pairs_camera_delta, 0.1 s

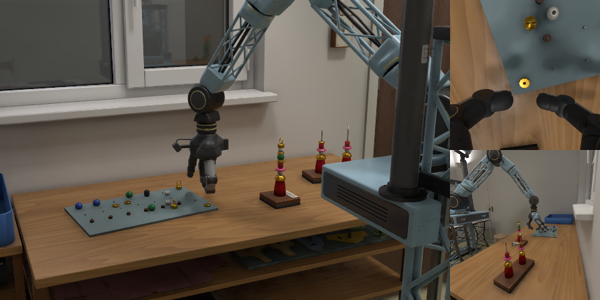R -55 117 1740, 0 97 26, -22 -25 94, 30, tips 0 -28 158, 30 124 157, 0 26 160, -30 125 156. Base. Camera 629, 0 -97 -26

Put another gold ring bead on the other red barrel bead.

position x=+1 y=+21 z=+6 grip=-1 thumb thumb_x=+0 thumb_y=+0 thumb_z=+0 index index_x=+0 index_y=+0 index_z=+0 middle middle_x=+0 middle_y=+0 middle_z=+0 ring ring_x=+0 ring_y=+0 ring_z=+0 | base forward=+0 left=+0 turn_left=+0.0
